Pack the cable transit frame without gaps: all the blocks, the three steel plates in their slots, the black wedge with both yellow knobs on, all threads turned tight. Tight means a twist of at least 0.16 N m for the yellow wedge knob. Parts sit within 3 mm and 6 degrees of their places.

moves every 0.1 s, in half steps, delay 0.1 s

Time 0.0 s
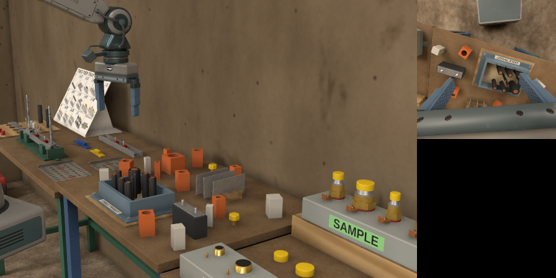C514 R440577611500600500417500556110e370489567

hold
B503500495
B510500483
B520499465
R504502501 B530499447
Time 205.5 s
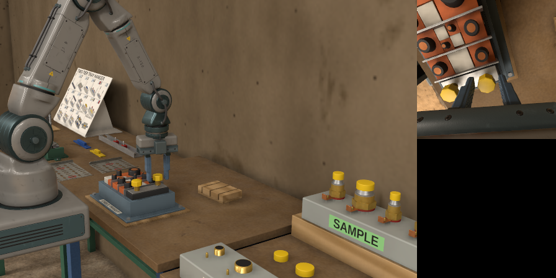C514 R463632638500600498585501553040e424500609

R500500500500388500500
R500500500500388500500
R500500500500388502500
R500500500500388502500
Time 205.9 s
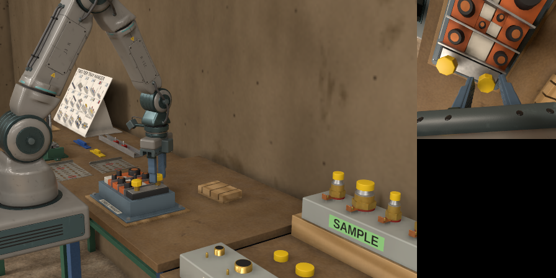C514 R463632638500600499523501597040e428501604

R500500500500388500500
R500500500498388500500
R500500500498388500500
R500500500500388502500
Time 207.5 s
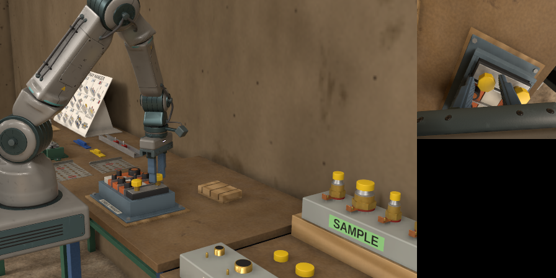C514 R463632638500600499477499403040e448509580

R500500498500464500500
R500500502500492500500
hold
hold
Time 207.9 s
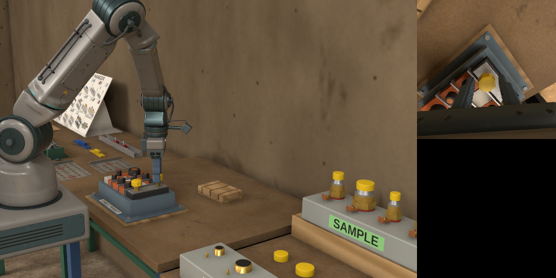C514 R463632638500600499502499400040e449510578

R500500500500502500480
hold
R500500500500500500500
hold
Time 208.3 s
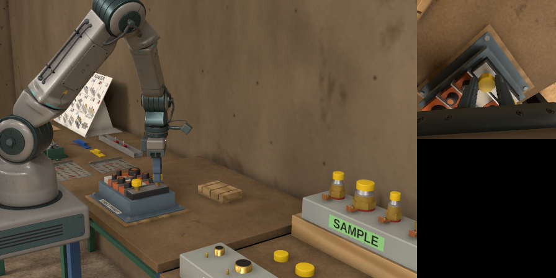C514 R463632638500600499502499400028e449510579

R500500500500502500500
R500500500500536500500
R500500500500578500500
R500500500500604498500
R500500500500610498490
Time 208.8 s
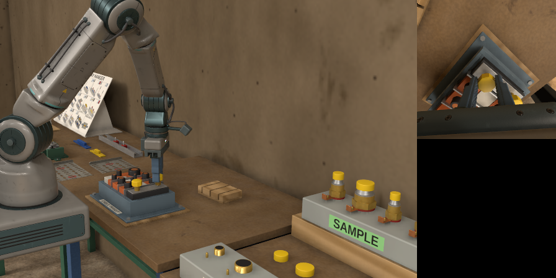C514 R463632638500600500477500403028e447509581

R500500500500612498500
R500500500500614500500
R500500500500612500500
R500500500500612498500e476488528
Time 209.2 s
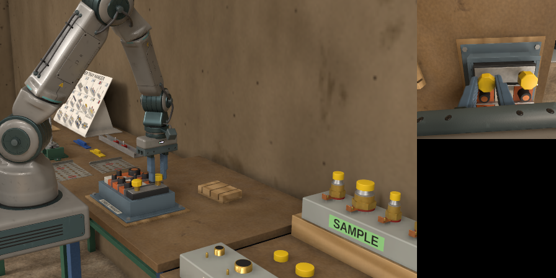C514 R463632638500600499410500456028e439504590

R500500500500612498500
R500500498500612498500
R500500498500612498500
R498500500500612498500
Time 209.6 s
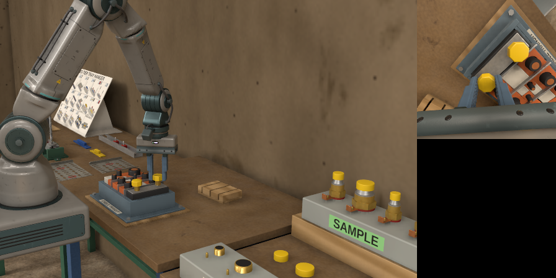C514 R463632638500600499405501531028e435502596

R498500500500612498500
R498500500500612498500
R500500500500612498500
R500500500500612498500
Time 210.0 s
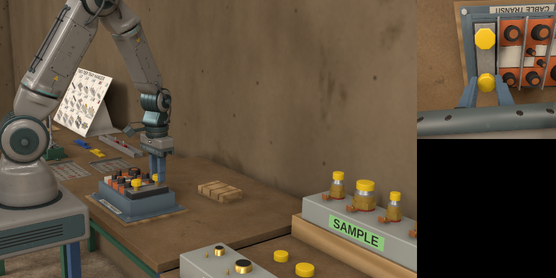C514 R463632638500600498455502589028e430501601

R500500500500612498500
R500500500500612500500
R500500500502614500500
R500500500500612498500e486500518
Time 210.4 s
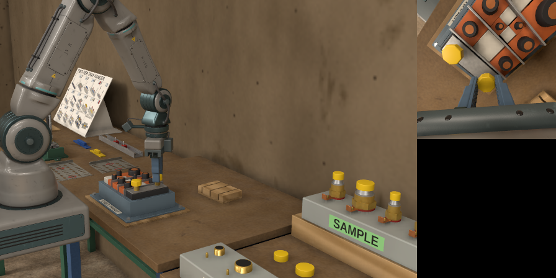C514 R463632638500600498522502598028e427501605

R500500500500612498500
R500500500500612498500
R500500500500612500500
R500500500500612500500
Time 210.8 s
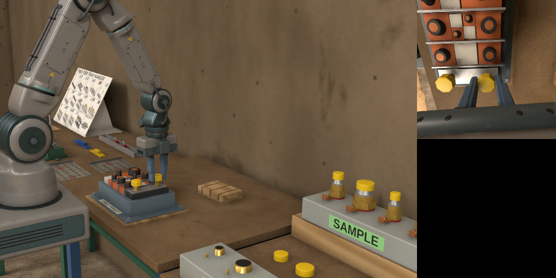C514 R463632638500600499585501553028e424501609

R500500500500612500500
R500500500500610498500
R500500502500578498500
hold
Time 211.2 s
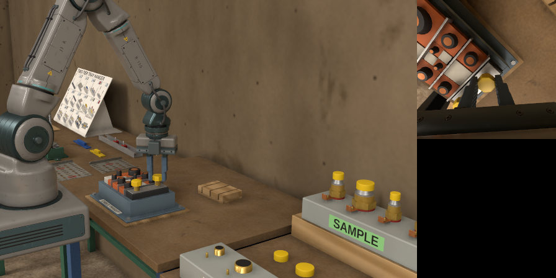C514 R463632638499600499598500478028e420501614

hold
R502500500500500500500
hold
hold
R500500500500500500512
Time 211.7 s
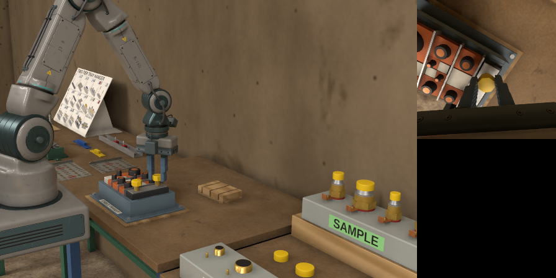C514 R463632638499600499593500463028e419501615

hold
hold
hold
R500500500500492500500
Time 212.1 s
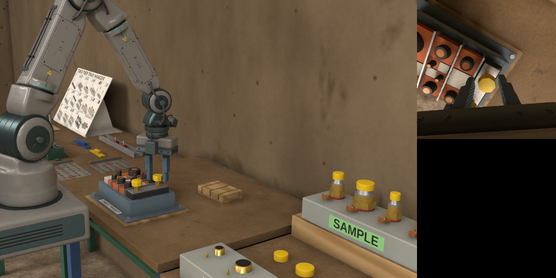C514 R463632638499600499593500463040e419501615

R500500500500456500500
R500500500500416500500
R500500498500392500500
R500500498500388502500
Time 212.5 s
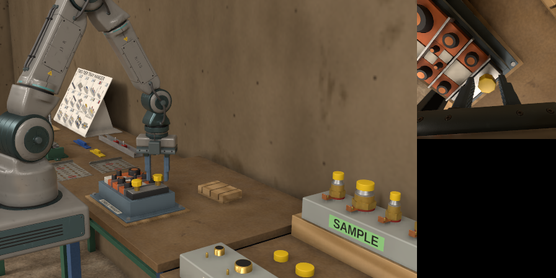C514 R463632638500600499600500501040e420501614

R500500500500388502500
R500500500500388502500
R500498500500388500500e520500472
R500498500500388500500
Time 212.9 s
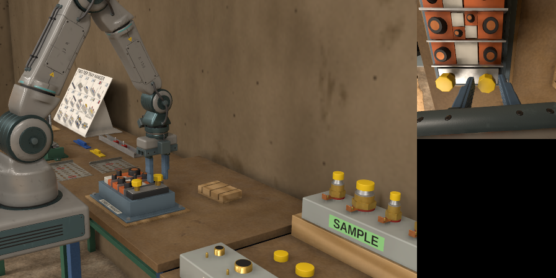C514 R463632638500600499570501571040e424501609

R500500500500388500500
R500502500498388502500
R500500500498388502500
R500500500500388500500
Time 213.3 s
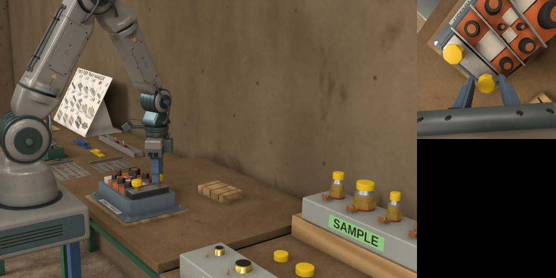C514 R463632638500600498489502599040e429501603

R500500500500388500500
R500500500500388500500
R500500500498388502500
R500500500500388502500e526508468
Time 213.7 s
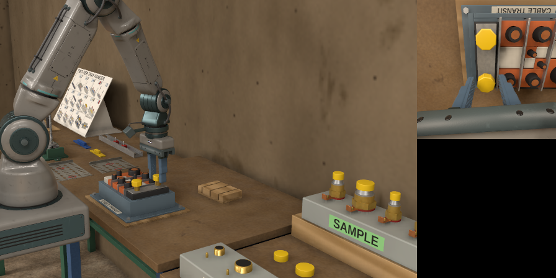C514 R463632638501600499422501563040e433502598

R500500500500388502500
R500500500500388500500
R500500500500388500500
R500500500500388500500
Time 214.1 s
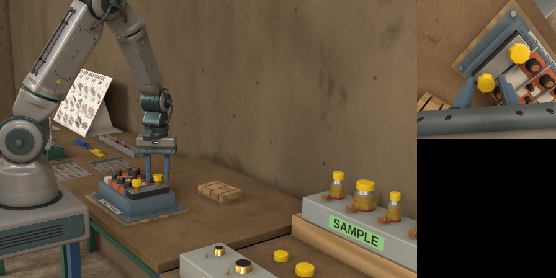C514 R463632638501600499400501499040e436503593

R500500500500388500500e530514464
R498500500500388500500
R500500500500388502500
R500500500498388502500
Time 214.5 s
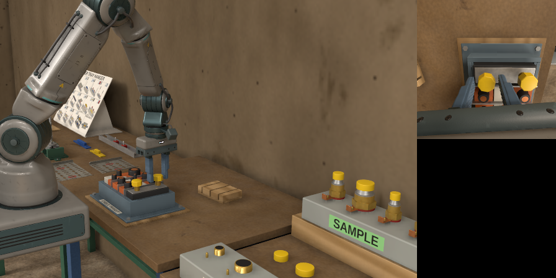C514 R463632638500600500437500422040e444506585

R500500500500388500500
R500500500500388500500
R500500498500388500500
R500500500500396500500
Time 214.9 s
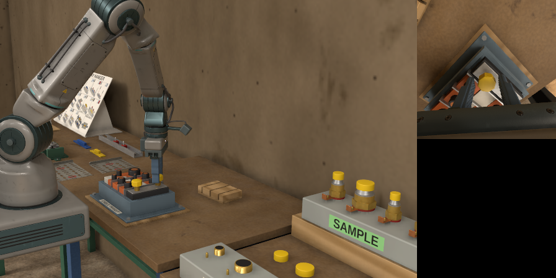C514 R463632638500600499511499401040e450511578

R500500500500432500500
hold
hold
hold
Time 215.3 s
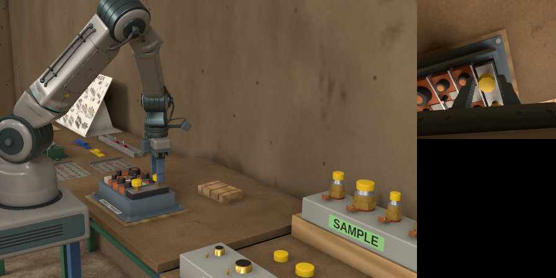C514 R463632638500600499540499408040e452513575

R500500500500500502480
hold
R500500500500500500500
hold
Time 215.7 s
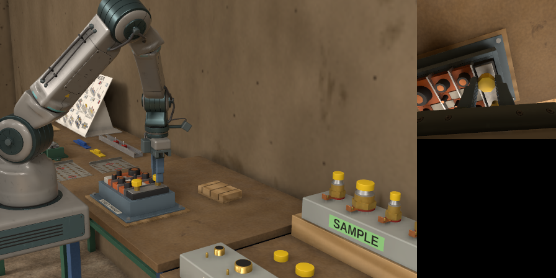C514 R463632638500600500540500408028e452513575

R500500500500524500500e496498504
R500500500500566500500
R500500500500598498500
R500500502500610498500
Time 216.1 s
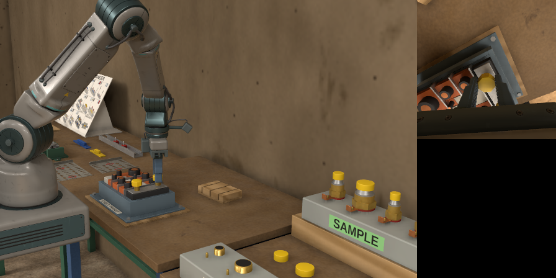C514 R463632638500600500503500400028e449511578

R500500500500612500500
R500500500500612500500
R500500500500612500500
R500500500500612498500
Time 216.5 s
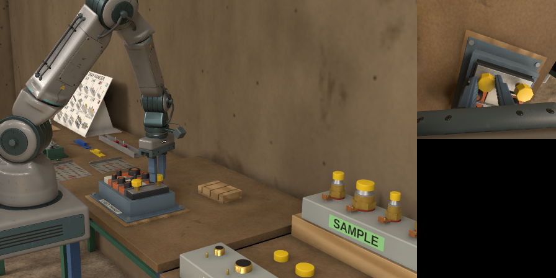C514 R463632638500600500432500427028e443506586

R500500500500612498500e476486532
R500500500500612500500
R500500500500612500500
R500500500500614498500
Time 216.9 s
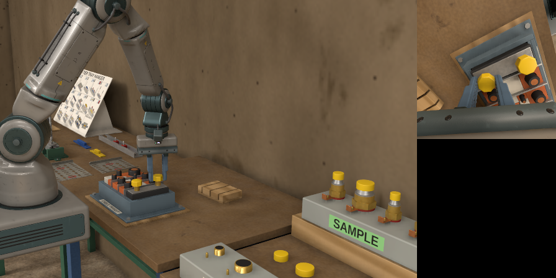C514 R463632638500600499401500487028e439504590

R500500500500612498500
R500500500500612498500
R500500498500612500500
R500500500500612498500
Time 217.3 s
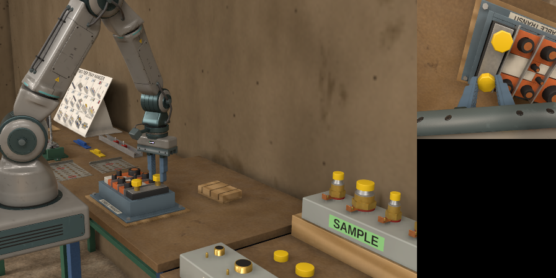C514 R463632638500600499427501568028e433502598

R498500500500612498500
R498500500500612498500
R500500500500612500500
R500500500500612500500
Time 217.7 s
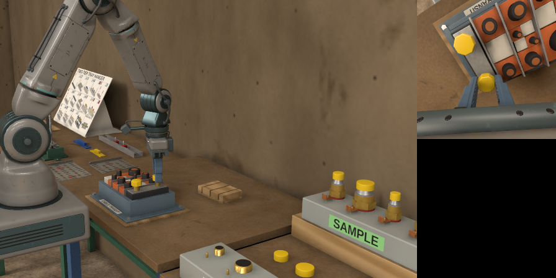C514 R463632638500600499497501600028e428501604

R500500500500612500500e486500520
R500500500500612500500
R500500500500612500500
R500500500500612498500
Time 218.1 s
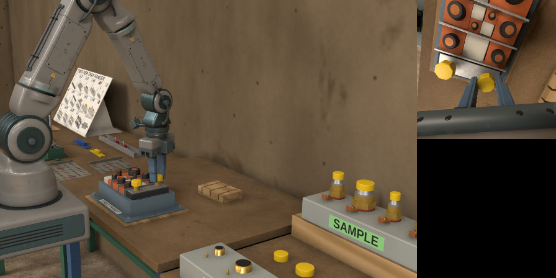C514 R463632638499600499568501573028e425501608

R500500500500612498500
R500500500500612498500
R500500500500590498500
R500500500500548500500
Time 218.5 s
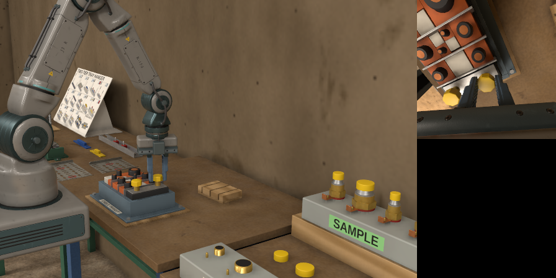C514 R463632638499600499599501514028e422501612

hold
hold
hold
R500500502500500498512
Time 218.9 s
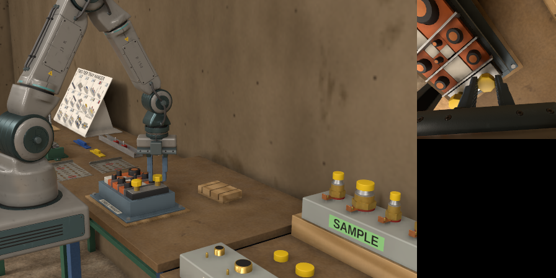C514 R463632638499600499600501502028e421501613

hold
R500500500
hold
R500500498500476502500
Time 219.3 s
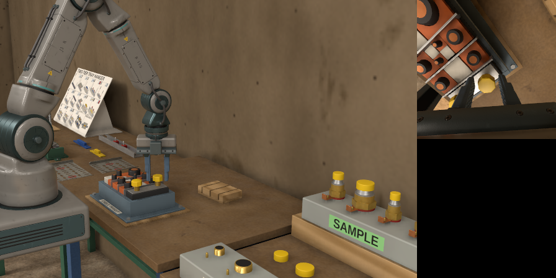C514 R463632638500600499600500502040e421501613

R500500500500434502500
R500500500500402500500
R500500500500390500500e522498472
R500500500498388502500
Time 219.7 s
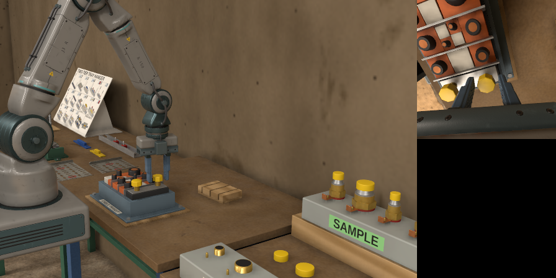C514 R463632638500600499583501556040e424501610

R502500500498388502500
R500500500500388502500
R498500500500388500500
R500500498500388500500
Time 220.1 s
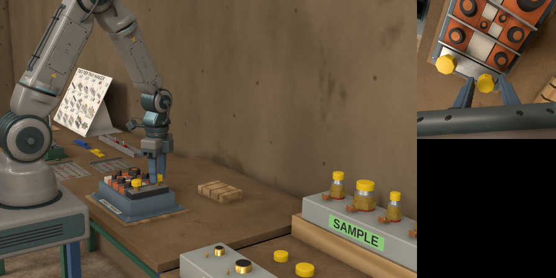C514 R463632638500600498519502598040e428501605

R500500500500388502500
R500500500500388502500
R500500500500388502500
R500500500500388500500
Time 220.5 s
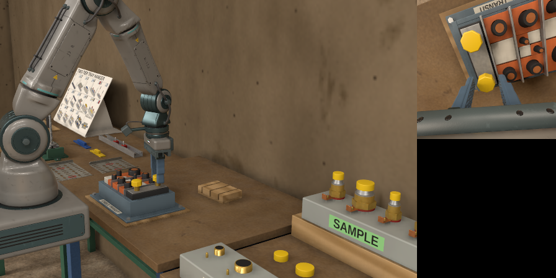C514 R463632638500600499444501583040e432501600

R500500500500388500500e524508470
R500500500500388500500
R500500500498388500500
R500500500498388500500
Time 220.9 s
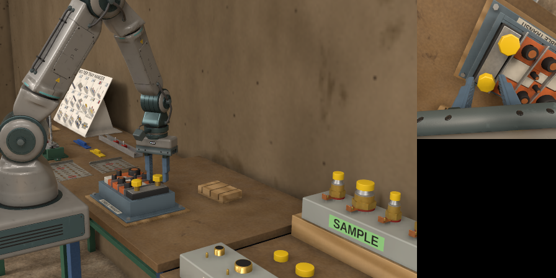C514 R463632638501600499402501519040e436503594

R500500500500388502500
R500500500500388502500
R500500498500388500500
R498500500500388500500e530518462
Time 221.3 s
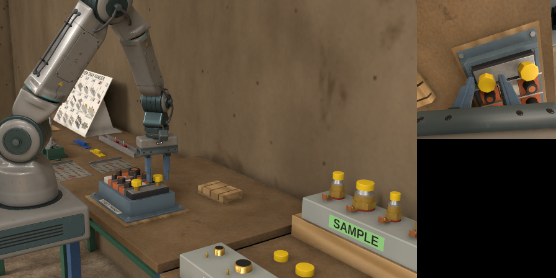C514 R463632638500600499412500452040e440504590

R498500500500388500500
R502502500500388502500
R500502500500388502500
R500500500500412500500
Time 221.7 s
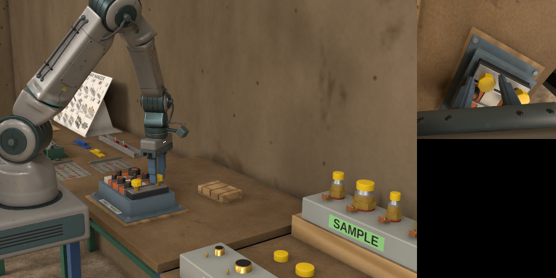C514 R463633638500600499481499402040e448510580

R500498500500452500500
hold
hold
hold
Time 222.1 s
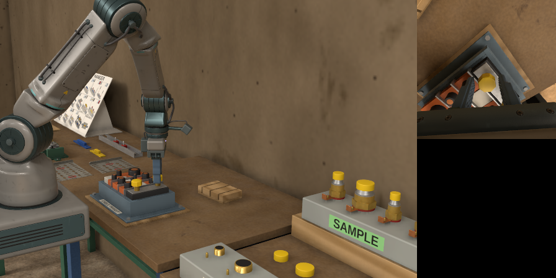C514 R463632638500600499502499400040e450511578

R500500500500502500480
hold
hold
hold
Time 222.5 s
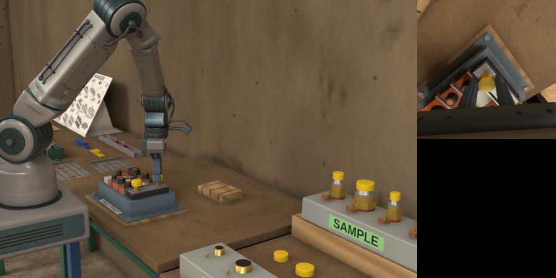C514 R463632638500600499502499400028e450511578

R500500500500522500500
R500500500500564498500
R500500500500598498500
R500500500500612498500
